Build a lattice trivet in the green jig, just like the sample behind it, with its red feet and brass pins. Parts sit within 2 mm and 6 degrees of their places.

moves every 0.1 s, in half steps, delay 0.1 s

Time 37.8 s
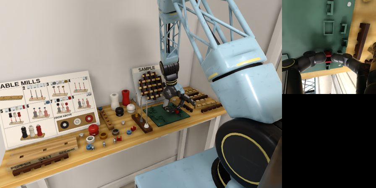C526 R549630458522597505588478541009t500482658i530609669m500514659r470609669e524468390

Ri500492504m500492497r500492505
Ri500493504r500492504
R504500499500498500500i500494503r500495502
R509500498i500494503r500497501
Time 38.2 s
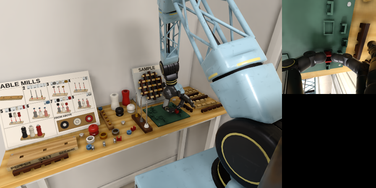C526 R549630458522597505588478541009t500482658i530600674m500514660r470599675e524468390

R507502499497498500500i500496501r500497501
hold
R500500503
R498500501
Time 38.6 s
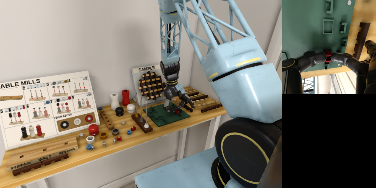C526 R550631458522598504588479543009t500482658i530595676m500514660r470596676e525468390

hold
R497500500
R497500497
hold
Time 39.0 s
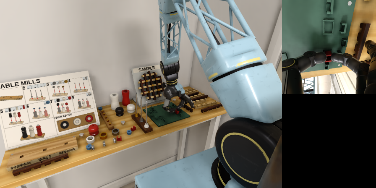C526 R550631458522598504588479543009t500482658i530595676m500514661r470595676e525468390

R500502497
R503502497
R504502499
R506502500
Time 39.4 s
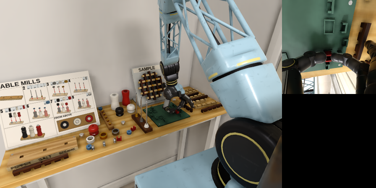C526 R550631458522598504588479543009t500482657i530595676m500514661r470595676e525468390

hold
R500500500
hold
hold
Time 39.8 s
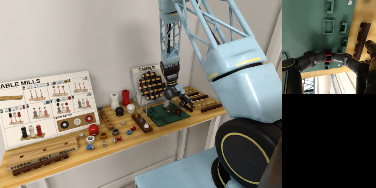C526 R550631458522598504588479543009t500482657i530595676m500514661r470595676e525468390

hold
R500502500
R500504500
R502506499
R500500500
